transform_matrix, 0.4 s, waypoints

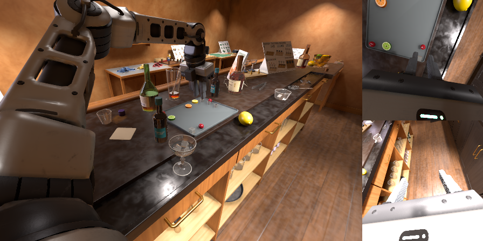R 530 -232 247, 84 12 -53, 14 -99 0, 76. L 541 451 166, 27 2 -96, 7 -100 0, 23. Base. Head 48 30. Camera 100 67 383, 58 64 -50, 74 -67 0
right matrix: 0.525 0.136 0.840 0.530 0.072 -0.991 0.115 -0.232 0.848 0.000 -0.529 0.247; gripper: 0.076
left matrix: 0.961 0.074 0.265 0.541 0.070 -0.997 0.024 0.451 0.266 -0.005 -0.964 0.166; gripper: 0.023
base: 0.000 0.000 0.000
head: 0.837 0.523

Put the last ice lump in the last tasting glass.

right matrix: 0.525 0.136 0.840 0.530 0.072 -0.991 0.115 -0.232 0.848 0.000 -0.530 0.247
left matrix: 0.962 0.074 0.265 0.542 0.070 -0.997 0.024 0.451 0.266 -0.005 -0.964 0.165
base: -0.008 0.000 0.000
head: 0.834 0.523
